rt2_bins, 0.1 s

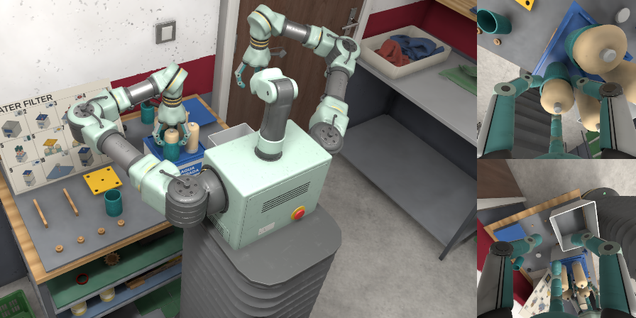R 450 -286 1158, 0 0 -100, -64 77 0, 54, tips 0 -35 147, 30 17 146, -30 17 146. L 436 37 1047, 0 0 -100, 88 -47 0, 51, tips 0 34 146, 29 -16 146, -29 -16 146. Base. Camera -574 601 2065, 56 -47 -68, -56 -82 11

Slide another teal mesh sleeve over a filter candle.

0 128 128 128 128 128 128 159 128 128 128 128 128 128 128 128 128 128 128 134 128 128 128 155 128 129 128 129 127 128 128 128 128 128 128 128
